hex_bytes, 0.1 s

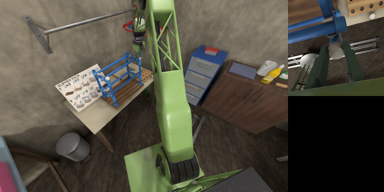R -43 539 945, 0 100 1, 61 -1 79, 28. Base. Camera 889, 0 75 66, 100 0 0

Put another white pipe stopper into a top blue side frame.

8047FF8167F9807803FFF800800800
